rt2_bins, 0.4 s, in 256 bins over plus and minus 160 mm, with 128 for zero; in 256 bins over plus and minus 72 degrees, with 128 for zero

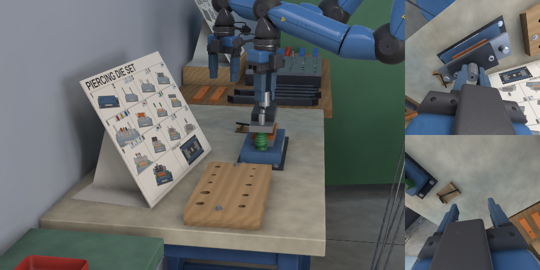R 600 -241 157, 0 0 -100, 78 -62 0, 70. L 490 24 155, 1 0 -100, 73 69 1, 26. Base. Camera 575 1604 513, 5 -96 -28, -100 -5 -1

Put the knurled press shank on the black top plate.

0 128 128 128 128 128 128 65 128 128 131 128 128 128 254 128 128 128
